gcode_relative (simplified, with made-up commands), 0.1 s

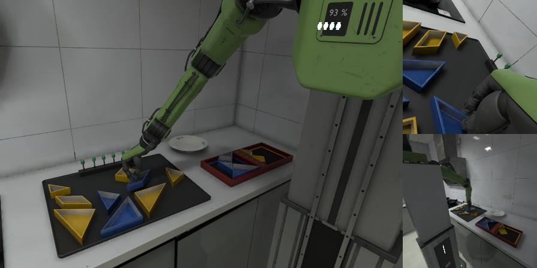R 113 -624 49, -4 5 -100, 61 -79 -6, 0, tips 15 40 124, 23 53 125, 7 54 125, -10 42 56. Base. Camera 495 127 550, -64 -67 -36, -74 67 6

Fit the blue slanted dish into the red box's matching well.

G91 G1 X0.1 Y1.7 Z10.9 A1.1 B0.6 C1.1 S0.0
